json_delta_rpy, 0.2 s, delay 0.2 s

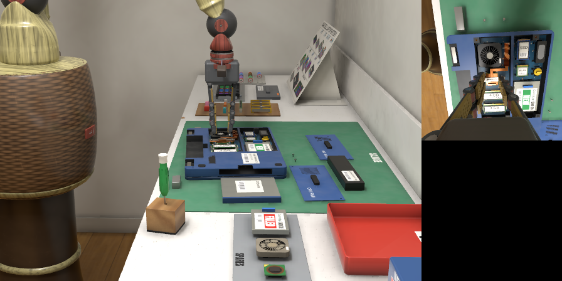R 554 104 68, 0 0 -100, 96 26 0, 31. Base. Camera 939 -1522 511, -24 93 -28, 97 25 -1

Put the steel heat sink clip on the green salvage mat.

{"arm": {"position": {"x": -0.8, "y": -0.6, "z": -9.0}}}
